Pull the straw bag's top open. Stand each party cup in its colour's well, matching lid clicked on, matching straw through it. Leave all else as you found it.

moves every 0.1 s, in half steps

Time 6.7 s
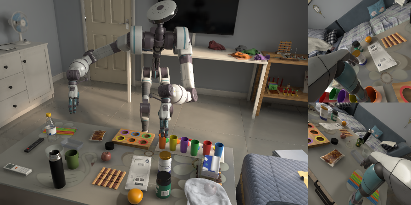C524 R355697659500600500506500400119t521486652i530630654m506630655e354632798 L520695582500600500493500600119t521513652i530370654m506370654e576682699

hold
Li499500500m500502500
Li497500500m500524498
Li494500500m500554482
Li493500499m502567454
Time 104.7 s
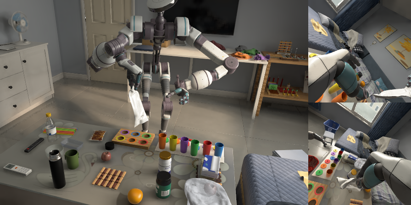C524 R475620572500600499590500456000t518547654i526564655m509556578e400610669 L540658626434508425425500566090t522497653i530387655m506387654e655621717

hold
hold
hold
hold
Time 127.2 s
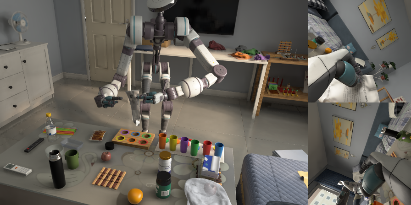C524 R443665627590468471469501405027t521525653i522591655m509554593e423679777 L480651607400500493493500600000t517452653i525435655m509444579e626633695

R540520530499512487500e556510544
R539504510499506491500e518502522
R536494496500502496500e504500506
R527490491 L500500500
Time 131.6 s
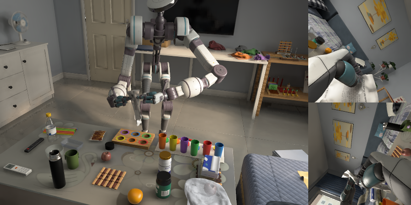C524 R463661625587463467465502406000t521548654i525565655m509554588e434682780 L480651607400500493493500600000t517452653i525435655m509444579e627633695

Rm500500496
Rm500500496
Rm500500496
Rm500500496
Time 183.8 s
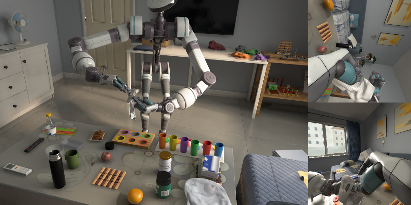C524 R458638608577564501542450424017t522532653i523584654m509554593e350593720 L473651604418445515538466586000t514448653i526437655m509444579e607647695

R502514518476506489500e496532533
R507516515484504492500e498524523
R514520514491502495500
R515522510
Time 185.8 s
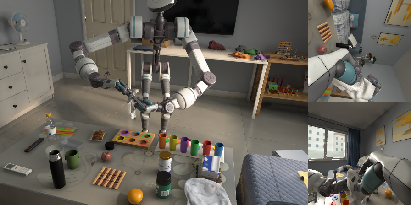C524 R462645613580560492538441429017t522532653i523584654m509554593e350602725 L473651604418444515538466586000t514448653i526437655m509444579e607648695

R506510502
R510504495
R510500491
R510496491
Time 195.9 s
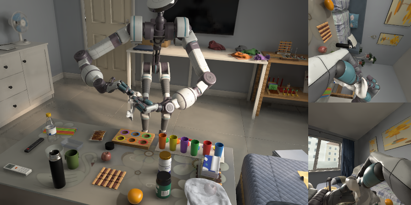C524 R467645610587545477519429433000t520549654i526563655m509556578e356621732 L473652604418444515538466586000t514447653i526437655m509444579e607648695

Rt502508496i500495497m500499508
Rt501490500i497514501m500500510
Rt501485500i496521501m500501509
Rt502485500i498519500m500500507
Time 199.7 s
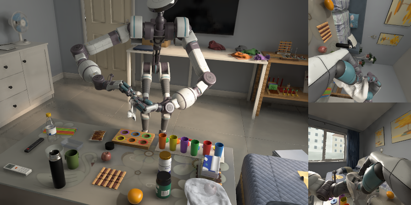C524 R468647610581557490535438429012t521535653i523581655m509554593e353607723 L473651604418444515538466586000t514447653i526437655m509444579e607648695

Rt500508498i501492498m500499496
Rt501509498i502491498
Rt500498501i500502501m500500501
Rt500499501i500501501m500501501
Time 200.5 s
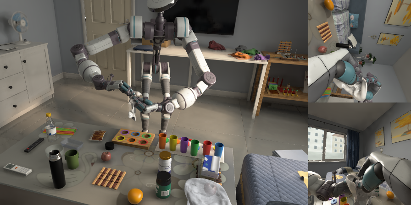C524 R468647610581557490535438429002t522542653i524574654m509554587e353607723 L473651604418444515538466586000t514447653i526437655m509444579e607648695

Rt500502499i500498500m500500499
R501498498t501513496i502487496
Rt502525491i504476490m500500499
R503496497t503527489i505474488m500500497
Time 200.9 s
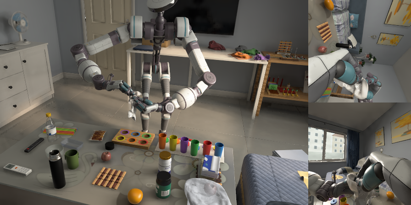C524 R468646610581557490535438429000t522549650i525567652m509554585e353607723 L473651604418444515538466586000t514447653i526437655m509444579e607648695

R503496497m500500496
R503496497m500500496
R501496496t503524490m500500497
R502496494i505477489m500501497
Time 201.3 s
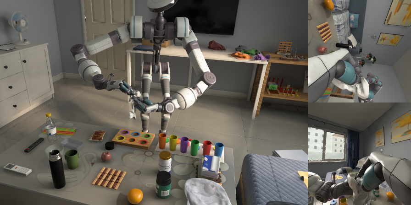C524 R468645610581557490535439429000t522549650i525567652m509554581e353607722 L473651604418444515538466586000t514447653i526437655m509444579e607648695

R504496495t503524490i505476489
R503496497t503525490
R503496497
R503496497t503526489i505475488
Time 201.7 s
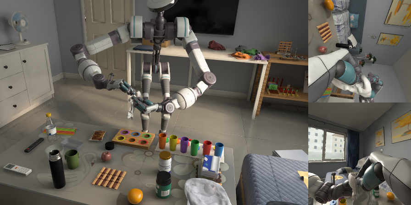C524 R469645609581557490535438429000t522549651i525567653m509555579e353607722 L474652604418444515538466586000t514447653i526437655m509444579e607648695

R503498497
Ri505474488
hold
Rt504527489
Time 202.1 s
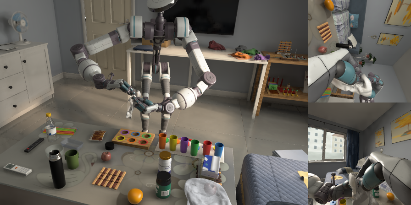C524 R469644609581557490535439429000t522549651i525567653m509555579e353606721 L474652604418444515538466586000t514447653i526437655m509444579e607648695

hold
Rt504528488i505474487
Ri505473487
hold
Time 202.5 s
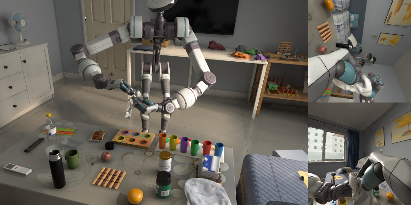C524 R469644609581557490535439429000t522549652i525567653m509555579e353606721 L474652604418444515538466586000t514447653i526437655m509444579e607648695

hold
Rt504529488
hold
hold
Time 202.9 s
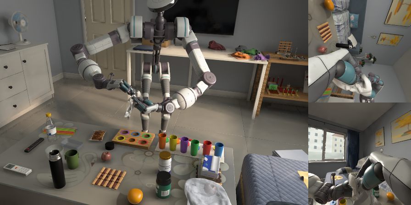C524 R469644609581557490535439429000t522549652i525567654m509555579e353606721 L474652604418444515538466586000t514447653i526437655m509444579e607648695

Rt504529487i505472486
hold
hold
hold
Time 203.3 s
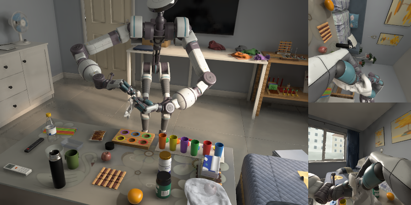C524 R469644609581558490535439429000t522549652i525567654m509555579e353606721 L474652604418444515538466586000t514447653i526437655m509444579e607648695

hold
hold
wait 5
R500500500
R497500501
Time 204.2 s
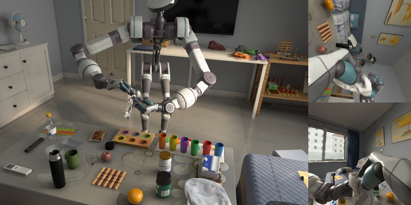C524 R469644609581557490535439429000t522549652i525567654m509555579e353606722 L474652604418444515538466586000t514447653i526437655m509444579e607648695

R497498501
R495498502
R495498502
R495498502t504529487
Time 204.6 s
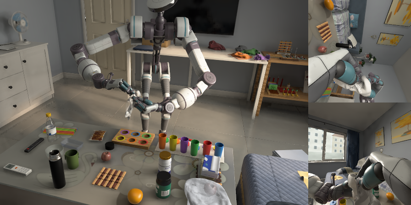C524 R468644609581557490535438429000t521550652i525567654m509555579e353606722 L473651604418444515538466586000t514447653i526437655m509444579e607648695

hold
hold
hold
hold
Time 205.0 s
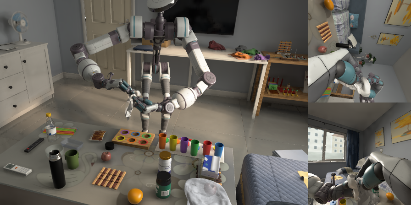C524 R467643609581557490535438429000t521550652i525567654m509555579e352606722 L473651604418444515538466586000t514447653i526437655m509444579e607648695

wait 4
Lt510473488i504527487m500500501
Lt508493496i500503498m500501507
Lt507512500i498489499m500502510
Lt507517501i496481501m500500508
Lt509518501i497479500m500500507
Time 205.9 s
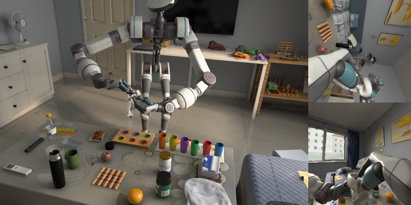C524 R468643609581557490535438429000t521550652i525567654m509555579e352606722 L473652604418444515538466586000t519456652i524429654m509446588e607648695

Li498489501m500500503
Lt502508500i500498500m500500503
Lt501504501m500500502
L502502501t499501501i500502500
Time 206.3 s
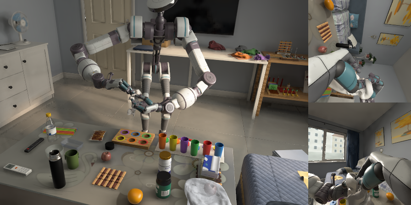C524 R467643609581557490535438429000t521550652i525567654m509555579e352606722 L473652604418444515538466586016t523468653i523418655m509446592e607648695

L506504500t499502501i499498500
L514510497t499504500i499494500
L521514495t499504500i499493500
L527520495
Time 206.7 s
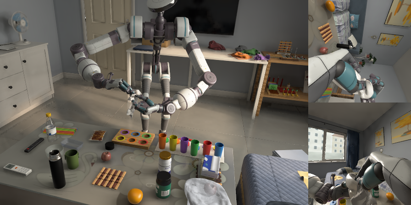C524 R467643609581557490535438429000t521550652i525567654m509555579e352606722 L476653604418445514538466586022t522472653i522414655m509446593e608647695

L534522496
R500500500501500498500 L534518496499498497500
R499500497503502497500 L532510499496496494500
R500500496508504495500 L528498506493490489500
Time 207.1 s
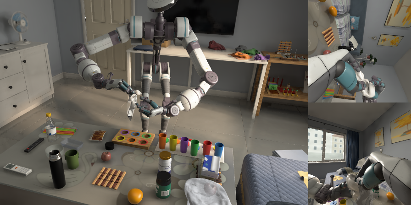C524 R467644609582557490534439428000t520550652i525567653m509555579e353606723 L483657603417446514536466587023t522473653i522412655m509446593e612647697

R500500496512506492500 L525488514493484485500
R500500494515506489500 L520478520491480479500
R501500492518508487500 L514470525488478476500
R501500492518510485500 L514466526488476476500
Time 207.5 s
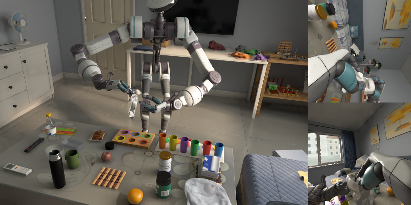C524 R467643608586551492526445421000t520550652i525567653m509555579e353607722 L487654606408460505519469593023t522473653i522412655m509446593e620649706

R501502492520510486500i505472486 L514466526488476474500
R501502492520508486500 L514466526488476474500
R501502492518510485500 L514466525488476476500
R501504492519510484500 L514468525488476476500
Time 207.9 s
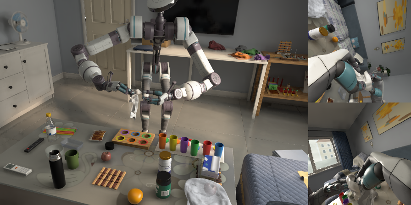C524 R468643606590543493514455412000t520550652i526566653m509555579e353608723 L490647611403478491496475597023t522473653i522412655m509446593e622657721

R501502492521510484500 L512466526486476475500
R499502491520510486500 L510466525486476475500
R500502494520510486500 L509466527488476476500e474534548
R500502494518510485500 L510468525489476477500e475528540
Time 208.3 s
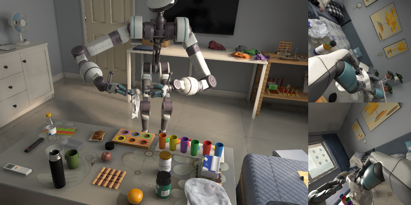C524 R468643604594533492504468405000t520550652i526566653m509555579e354610723 L493641616403496475476487596023t522473653i522412655m509446593e618665733

R501500492518508485500 L506468524490476475500e468528533
R501502492520508486500 L501470520495478474500e465524519
R501500492520510486500 L494474515499478474500e465518502
R501502492518510485500 L486480510505478474500e460512481
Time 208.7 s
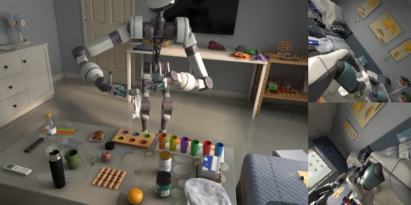C524 R468643602596525490495482402000t520550652i526566653m509555579e354612724 L494635620410513459458498591023t522473653i522412655m509446593e612670737

R501502492518510485500 L481482506510478474500e453510465
R503502493518508485500 L478484502511480476500e450506458
R502500494518508487500 L478488500512484479500e450504458
R500500496512506492500 L483492500510488485500e458502465
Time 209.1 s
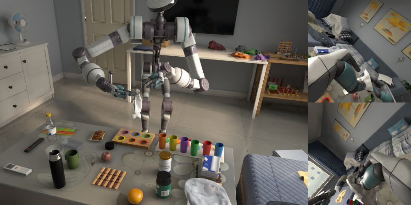C524 R469643601598516487487496401000t520550652i526566653m509555579e355614724 L491633620421531448445499584023t522473653i522412655m509446593e602671730

R501500498508504495500 L489494502507492488500
L493498502
L498498499501498498500
hold
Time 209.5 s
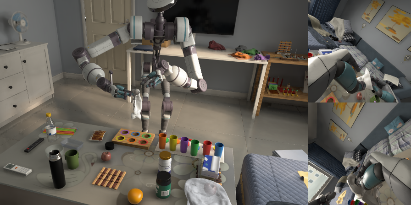C524 R469643600598514486486500401000t520550652i526566653m509555579e355614725 L490632620425537446442500581023t522473653i522412655m509446593e598671726

hold
L498500499
hold
hold
